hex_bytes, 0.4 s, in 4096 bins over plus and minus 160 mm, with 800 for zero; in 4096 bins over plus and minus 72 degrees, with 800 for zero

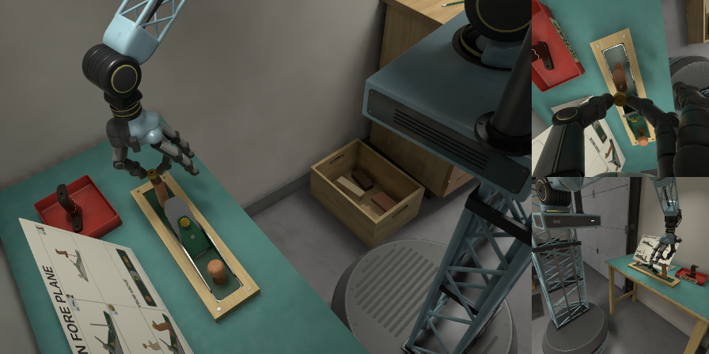R -332 740 701, -1 100 1, 97 1 24, 19, tips 0 -23 175, 30 95 176, 0 20 178, -30 98 175. Base. Camera 923, -6 75 66, 100 8 0

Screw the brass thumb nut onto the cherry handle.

87981A89F800800800F8E800800800800800800800800800800800800800800800
